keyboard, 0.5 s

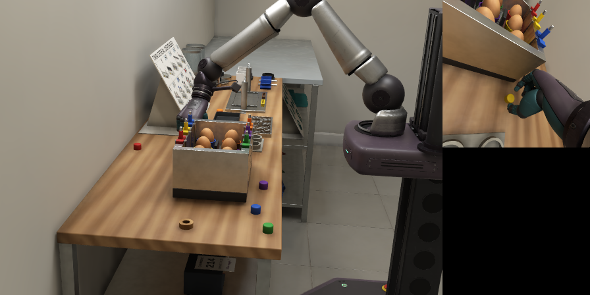R -59 556 1635, 0 100 0, -43 0 -90, 20, tips 15 22 125, 15 71 126, 6 43 74, -10 40 66, -21 39 60. Base. Camera 593, 1 33 95, 100 -3 0

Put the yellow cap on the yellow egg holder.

> d1 f12 x12 thumb 0 2 0 index 0 -1 0 middle 0 0 1 ring 0 1 0 little 0 -1 1
